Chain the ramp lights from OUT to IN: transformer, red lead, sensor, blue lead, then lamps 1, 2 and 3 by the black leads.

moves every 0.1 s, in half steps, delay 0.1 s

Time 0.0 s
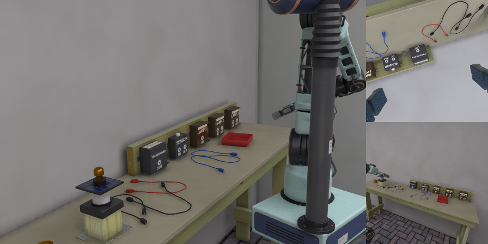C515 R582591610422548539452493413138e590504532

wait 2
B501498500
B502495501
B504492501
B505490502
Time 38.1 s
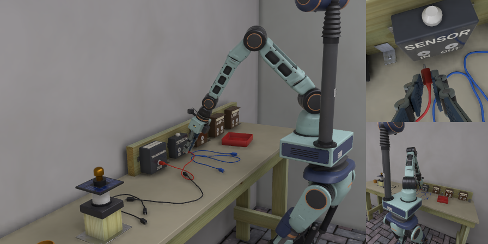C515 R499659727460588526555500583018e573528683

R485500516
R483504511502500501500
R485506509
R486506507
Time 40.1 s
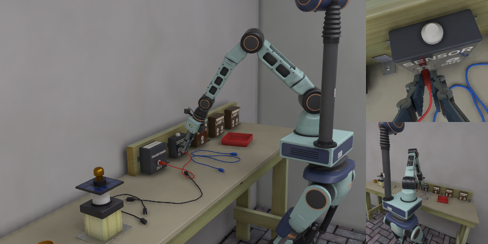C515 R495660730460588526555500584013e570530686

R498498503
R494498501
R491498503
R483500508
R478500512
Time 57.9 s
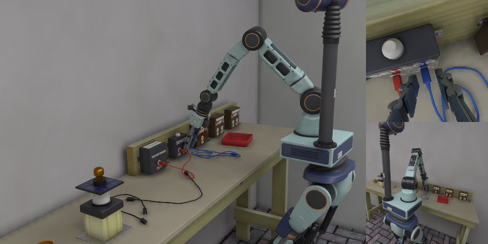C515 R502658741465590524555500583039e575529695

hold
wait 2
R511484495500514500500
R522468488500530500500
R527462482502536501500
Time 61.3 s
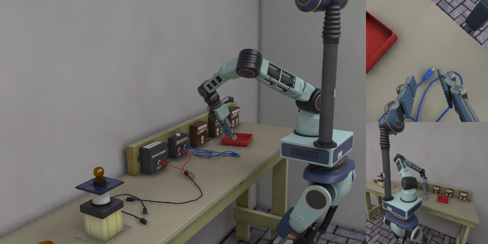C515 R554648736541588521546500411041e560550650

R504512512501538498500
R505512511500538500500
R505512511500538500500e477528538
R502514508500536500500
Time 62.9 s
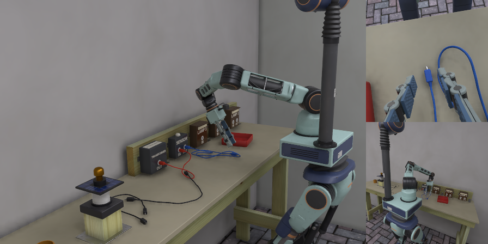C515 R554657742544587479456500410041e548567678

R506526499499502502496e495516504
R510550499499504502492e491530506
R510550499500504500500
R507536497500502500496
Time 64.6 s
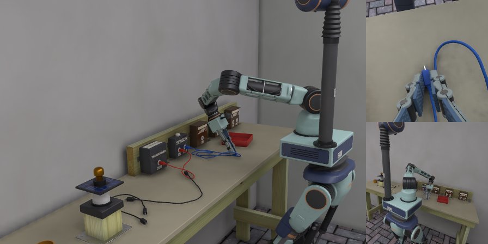C515 R556669741543587477454500411013e546573679

R508460498500470500500
R511448498500464500500
R512450500501462498500
R511450505501462498500
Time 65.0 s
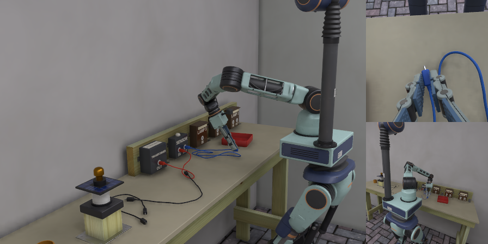C515 R558661741546588487474500403013e549565671

R512450508501462498500
R516452513498460499500
R516454515498462499500e518468469
R515454522501462498500
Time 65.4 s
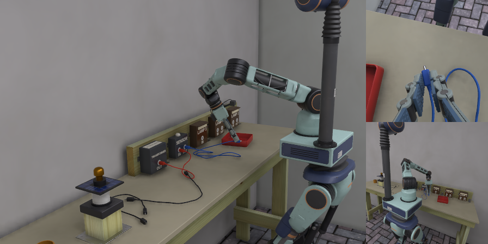C515 R561650743548588501504499400013e553557664

R514456526501462498500
R515458532501462498500
R516462537500462500500
R518462545500462500500
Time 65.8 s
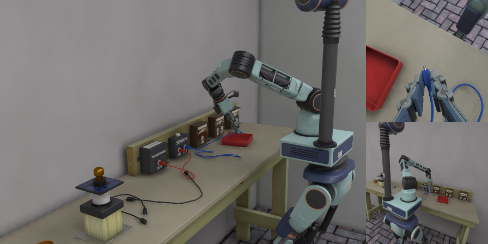C515 R564642748547587514529500404013e556551660

R521464555501462498500
R523468568501462498500
R523472578500462500500
R524476588500462500500
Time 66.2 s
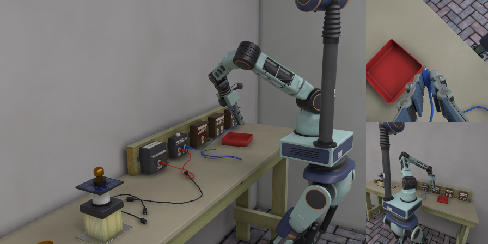C515 R569634760541587526555499417013e561542663

R526480591501462498500
R525486589503462499500
R524490588502460501500
R525492586500460500500
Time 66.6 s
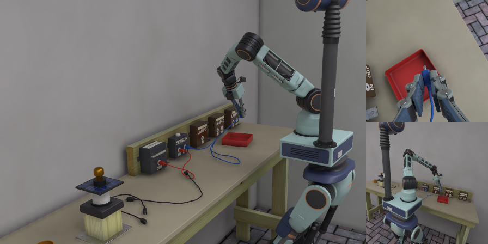C515 R574630779532587537577499436013e566534674

R523496585500462500500
R522502584500462500500
R524506583499462502500
R524508580499462502500
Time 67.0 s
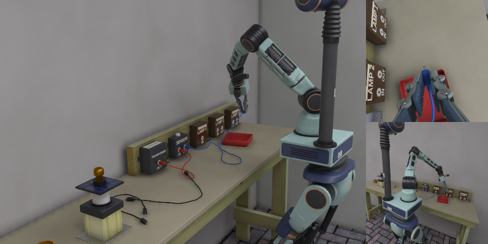C515 R579629798520587544592499461013e574527690

R522510579501460503500
R520514578501460503500
R520516575499462502500
R517520569499462502500
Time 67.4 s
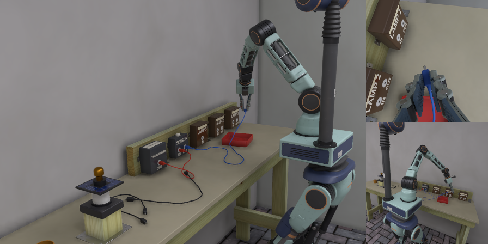C515 R584631816505587548599499490013e587523709

R515524565501460503500
R512526558501460503500
R507530550499462502500
R504532545499462502500
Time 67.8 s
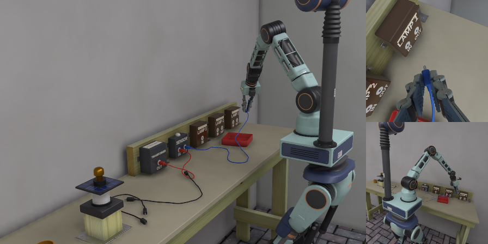C515 R588636832490587548597499522013e606526730

R501534542499460502500
R500536536501460503500e562536558
R498538532501462503500
R494540527501462503500
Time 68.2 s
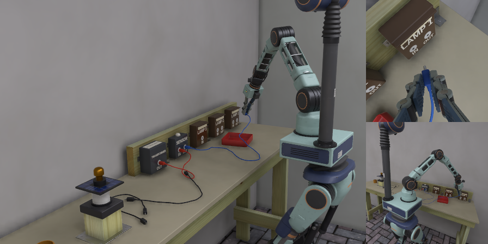C515 R588642840478587543589499547013e616531740

R492542523499460502500
R492544519499460502500
R490542515502462501500
R491536511502470501500
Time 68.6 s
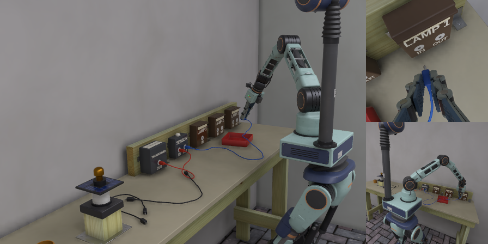C515 R587651845466588534571500570013e626542751

R493530507500476500500
R495520504500484500500
R496512502502490501500
R497504501
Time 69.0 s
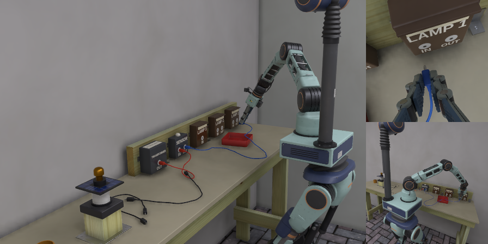C515 R585658847460587527556500583013e631551757

hold
hold
hold
R495496511498500499500
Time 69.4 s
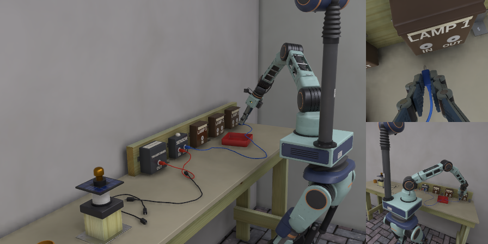C515 R585658847459587527555500583013e631551757

R489494524
R484494528
R483494525
R483498518
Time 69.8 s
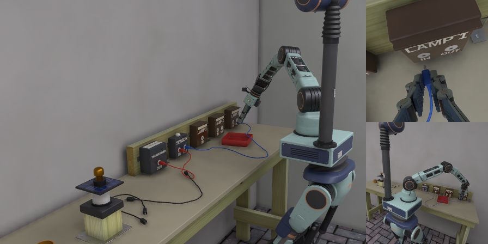C515 R582657852460588526555500584013e629555758

R482502512
R483506511
R486506510
R486504510
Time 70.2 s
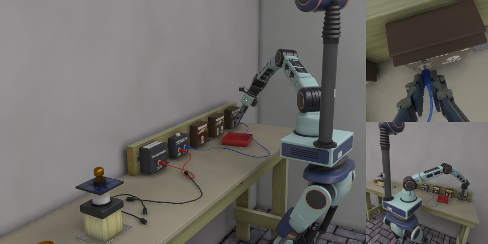C515 R579658855460588526555500583013e626559760

R481502511
R476502515502500501500
R473502516503500502500
hold
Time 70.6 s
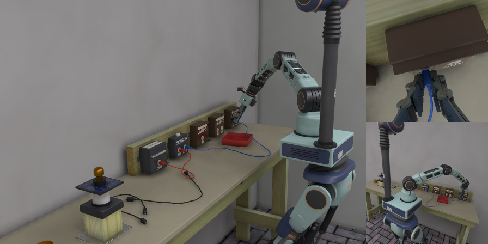C515 R577658856460588526555500584013e624561761

R477502513
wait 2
R488500507502500501500
R500500500500500500500
R501500498500500500500
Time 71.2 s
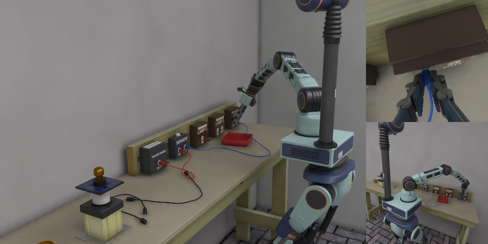C515 R577658856461588526555500584013e623561761

hold
hold
R500500500
R500500500500500500528
hold
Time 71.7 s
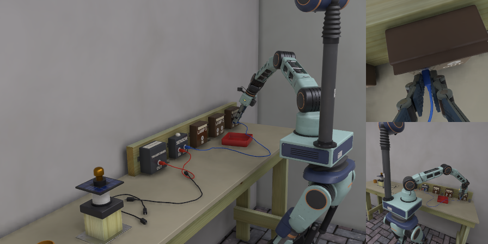C515 R577658856461588526555500584013e624561761

hold
hold
hold
hold
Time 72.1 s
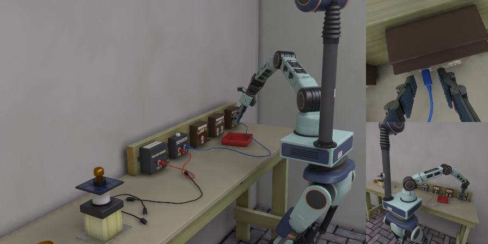C515 R577658856461588526555500583041e624561761

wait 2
R500478474500498500500
R495458446500496500500
R482454421500494500500
R468468407498494499500
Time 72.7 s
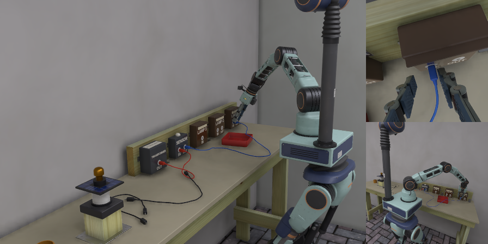C515 R577653851460588526554500584041e625553757

R457478402498494499500
R453482400499494502500
R452486402499494502500
R452490402498494499500
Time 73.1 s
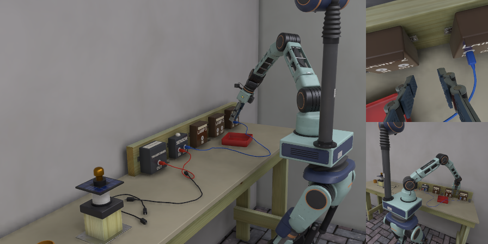C515 R568648830459588524550500587041e624537746

R447492398498494499500
R448494401
R448494404497496501500
R445494402497494501500
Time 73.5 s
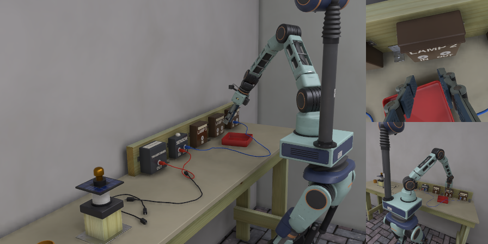C515 R558646808458588523547499588041e621527736

R447496403500494500500
R447498405500496500500
R445498402497496501500
R445498402497494501500
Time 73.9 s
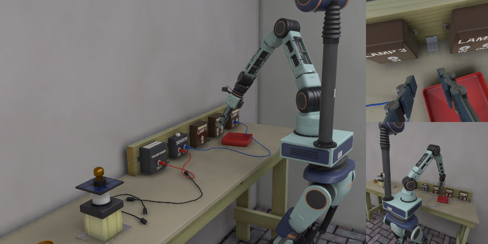C515 R546645787457588522544499590041e617521727

R446500404500494500500
R444500403
R446502404500496500500
R446500404500494500500
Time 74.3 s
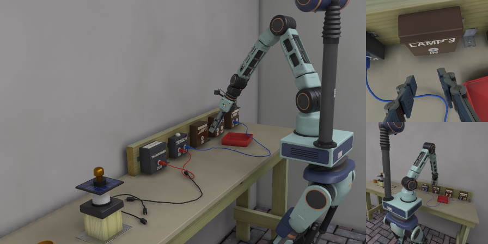C515 R534645765456588520541500591041e609517718

R444502403
R444502403500496500500
R444502403500496500500
R445502402500496500500
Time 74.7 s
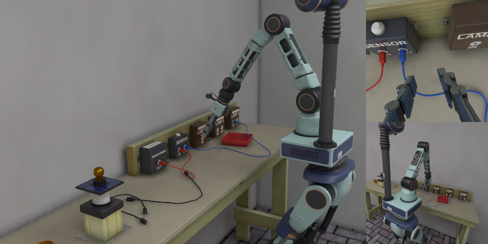C515 R521645742455588518538500593041e598515702

R442502402500494500500
R447502410
R468502443
R488500478500498500500
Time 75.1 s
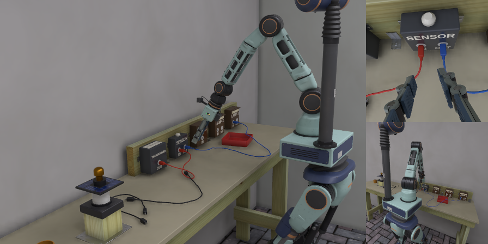C515 R510646724455588517536500593041e591516691

hold
hold
R475502457500498500500
R451502418500496500500
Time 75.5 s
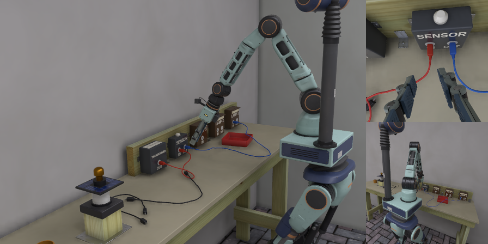C515 R509646721455588517535500594041e588516686

R442504399502494501500
R444504403
R443502405502496501500e472526408
R442504399500494500500e477530408
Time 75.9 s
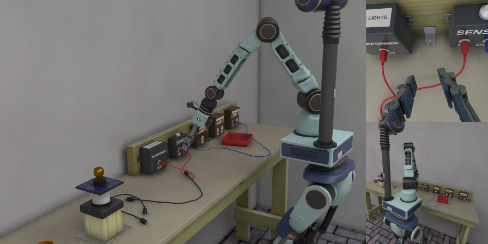C515 R498647702454587516532500595041e583519672

R445504402e481532416
R444504403501496503500e484536422
R442506402501494503500e485538425
R444506403500494500500e487544429
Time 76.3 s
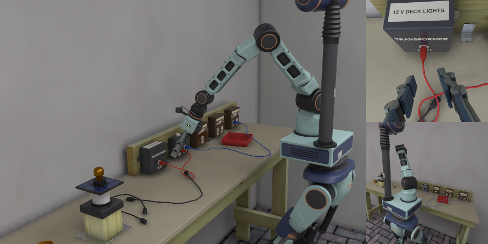C515 R484648678453587514529500596041e578529649

R446506404500494500500
R445508402501494503500
R444508403
R444508403499496502500
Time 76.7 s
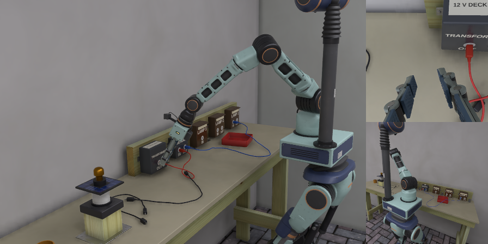C515 R473649660453587512525500597041e576537638

R442510402499494502500
R444512403499492502500
R445514406
R445516409499494502500
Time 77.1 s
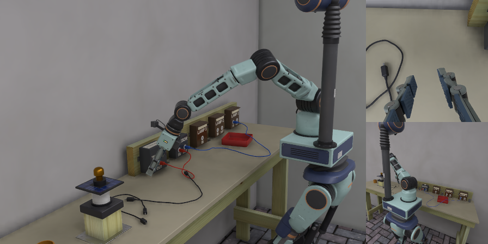C515 R461651639453587511522500598041e572550629

R450520417499492502500
R457520431499492502500
R470516451
R481514471499496502500
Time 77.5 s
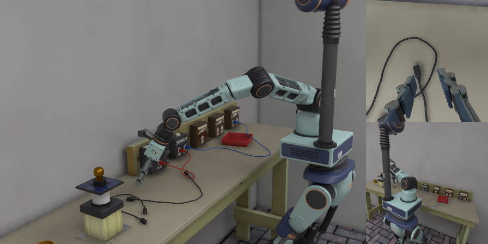C515 R450655621452587509518500598041e566566625

R488512485
R494508494499498502500
R498506499
hold
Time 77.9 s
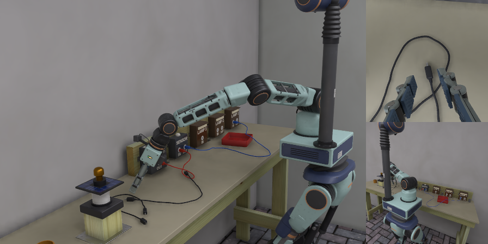C515 R447657617451587508516500599041e563571625

hold
hold
R491522503500500500496
R481544507502502501492e483548503
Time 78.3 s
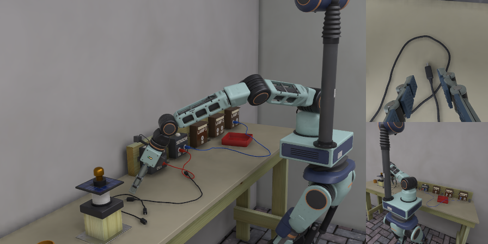C515 R447658617451587508516500599041e563571626

R481548507e485548505
R489534502499500502496e488532504
R494520501
R497514501
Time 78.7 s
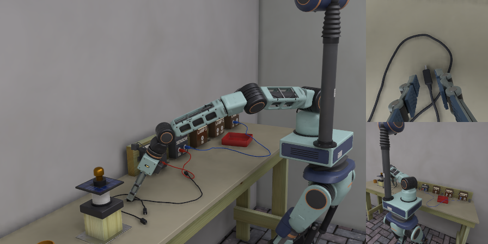C515 R444666618451587509517500599029e560580627

R498506499
hold
hold
R500500500500500500471
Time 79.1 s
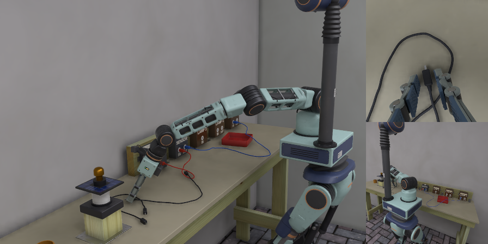C515 R443668618450586508517500599029e560582627

hold
hold
hold
hold
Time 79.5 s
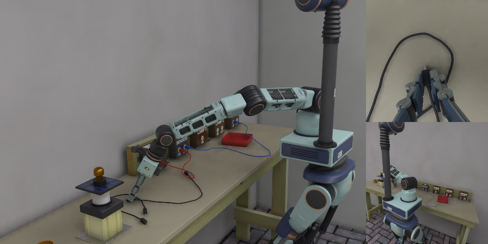C515 R443668618450586508517500599013e560582627

hold
hold
hold
R502466501500502500500
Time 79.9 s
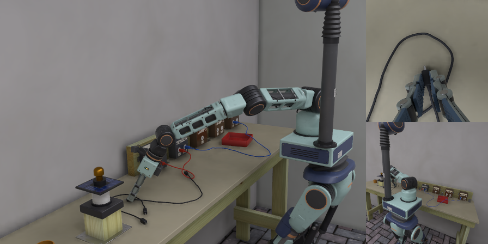C515 R443668618450586508517500599013e560582627

R503432499500504500500
R511404495500506500500
R516398494501506498500
R520392494501506498500
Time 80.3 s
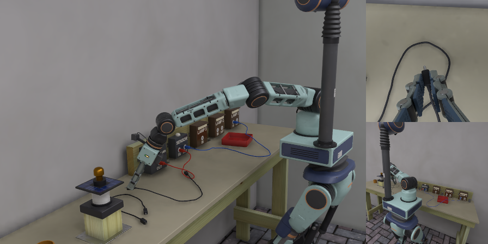C515 R445650617451586510520500598013e564570626

R525396495500506500500
R529396493502506501500
R533394490503508499500
R535396490501508498500e534456491
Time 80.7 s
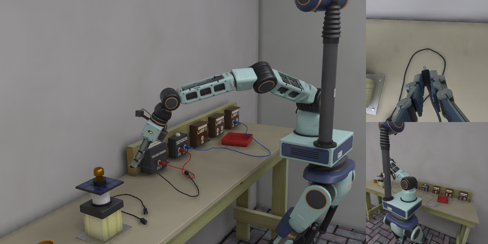C515 R452627616451586512525500597013e571557624

R535398490500506500500e536456493
R539400492500506500500e534456496
R540400493501508498500
R543400497501508498500
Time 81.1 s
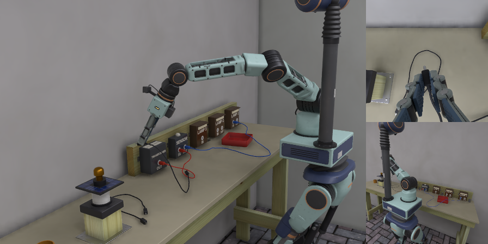C515 R460605614452586515530500596013e579547623

R541400503500506500500
R544400510500506500500
R543402514501506498500
R544404520501506498500
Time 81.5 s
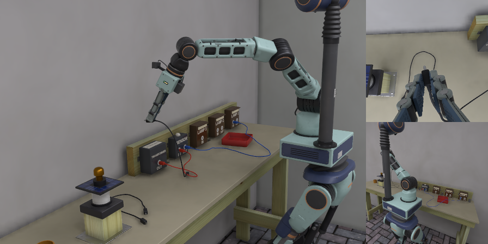C515 R470583616453586517534500594013e586537626

R545406527500508500500
R545408537500508500500
R545412541501506498500e528466519
R544416550501506498500e530466520
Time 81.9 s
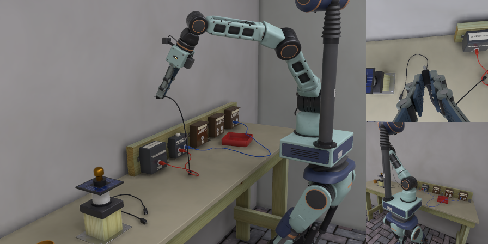C515 R478566622453586519538500593013e592530629

R544420557500508500500e528466526
R540428570500508500500
R538434577501506498500
R534442582501506498500
